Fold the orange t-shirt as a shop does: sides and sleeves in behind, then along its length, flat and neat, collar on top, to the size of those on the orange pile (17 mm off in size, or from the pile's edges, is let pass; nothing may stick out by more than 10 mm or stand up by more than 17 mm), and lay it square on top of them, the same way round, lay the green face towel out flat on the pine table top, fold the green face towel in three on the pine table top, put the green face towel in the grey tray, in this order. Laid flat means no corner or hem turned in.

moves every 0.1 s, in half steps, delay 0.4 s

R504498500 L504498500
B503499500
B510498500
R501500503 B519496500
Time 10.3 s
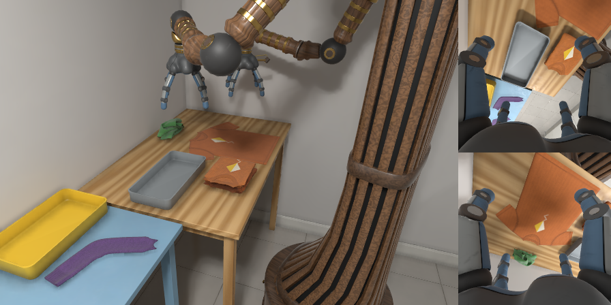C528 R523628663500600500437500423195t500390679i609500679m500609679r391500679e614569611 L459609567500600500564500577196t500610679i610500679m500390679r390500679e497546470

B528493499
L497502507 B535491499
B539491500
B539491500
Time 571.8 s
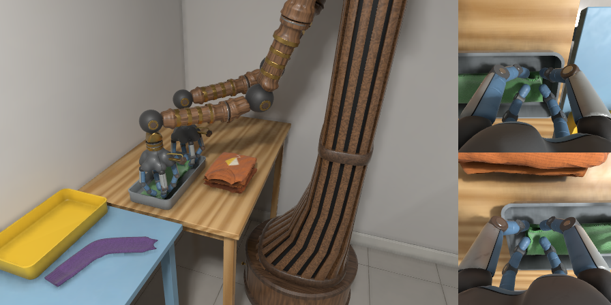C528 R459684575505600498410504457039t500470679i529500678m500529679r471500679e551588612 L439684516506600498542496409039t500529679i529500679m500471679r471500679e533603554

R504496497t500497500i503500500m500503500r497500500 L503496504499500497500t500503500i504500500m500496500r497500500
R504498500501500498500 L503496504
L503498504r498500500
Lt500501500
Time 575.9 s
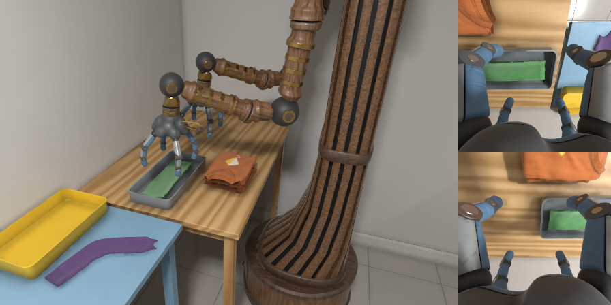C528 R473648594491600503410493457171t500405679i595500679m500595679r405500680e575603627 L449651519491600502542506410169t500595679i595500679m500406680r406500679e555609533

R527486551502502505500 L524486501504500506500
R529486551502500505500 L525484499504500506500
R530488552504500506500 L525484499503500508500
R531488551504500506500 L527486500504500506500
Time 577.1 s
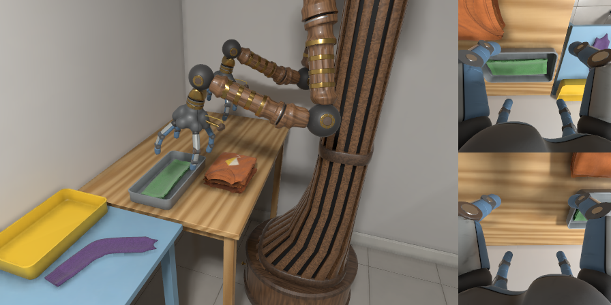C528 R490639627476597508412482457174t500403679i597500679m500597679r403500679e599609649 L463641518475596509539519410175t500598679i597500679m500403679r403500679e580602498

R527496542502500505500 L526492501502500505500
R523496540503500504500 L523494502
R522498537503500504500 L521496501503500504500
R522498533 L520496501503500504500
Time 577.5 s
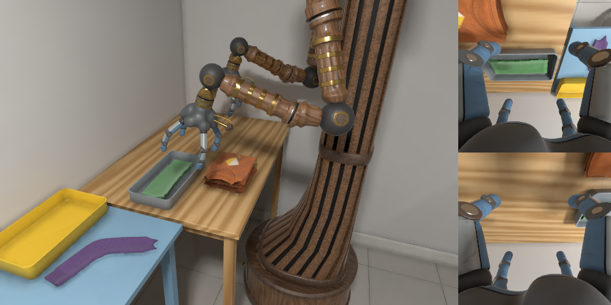C528 R495638636474596509412480456174t500403679i597500679m500597679r403500679e608609657 L468639518471595510539521410175t500598679i597500679m500403679r403500679e589598494

R521498530501500503500 L520494501503500504500
R516498526 L519496502501500503500
R516500523501500503500 L515498501501500503500
L508498502
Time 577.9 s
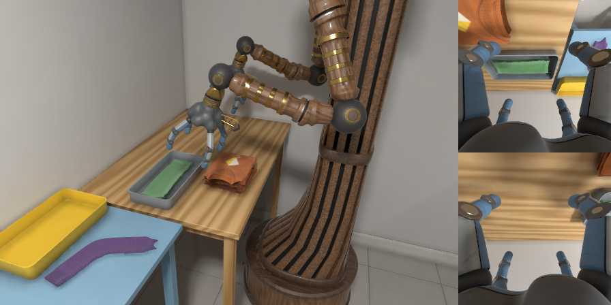C528 R500637646470595511413477456174t500403679i597500679m500597679r403500679e615608663 L473637518467594512538524411175t500598679i597500679m500403679r403500679e596595491

hold
R502498501
hold
hold
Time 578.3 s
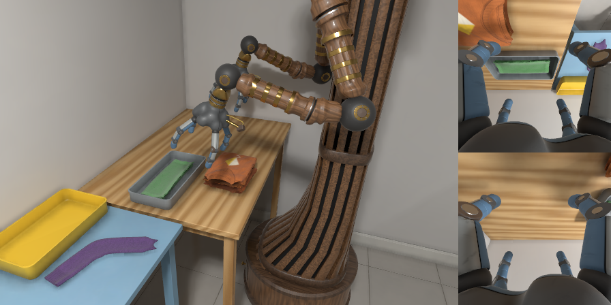C528 R504637652468594511414476456174t500403679i597500679m500597679r403500679e621607667 L477637518465593513538526411175t500598679i597500679m500403679r403500679e601592489

hold
hold
hold
hold
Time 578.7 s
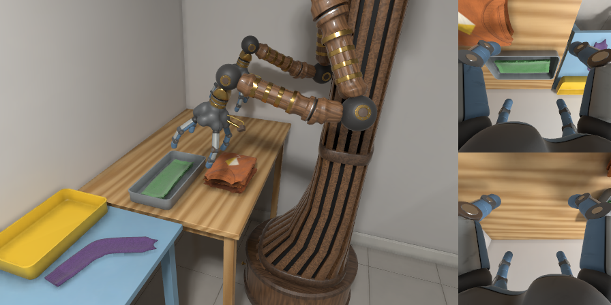C528 R504637652468594511414476456174t500403679i597500679m500597679r403500679e621607667 L477637518465593513538527411175t500598679i597500679m500403679r403500679e601592489

hold
hold
hold
hold
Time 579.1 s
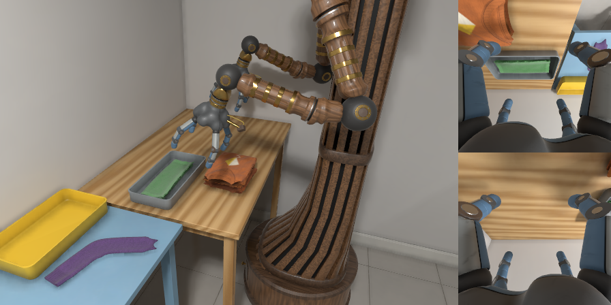C528 R504637652468594511414476456174t500403679i597500679m500597679r403500679e621607667 L477637518465593513538527411175t500598679i597500679m500403679r403500679e601592489

hold
hold
hold
hold
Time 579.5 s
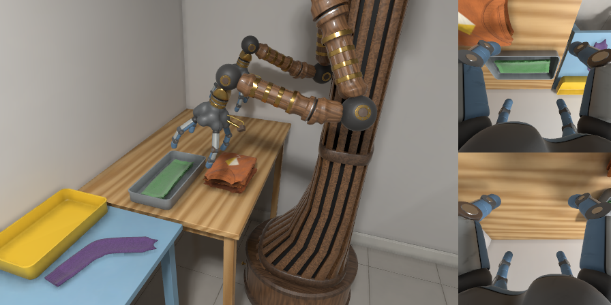C528 R504637652468594512414476456174t500403679i597500679m500597679r403500679e621607667 L477637518465593513538527411175t500598679i597500679m500403679r403500679e601592489

done
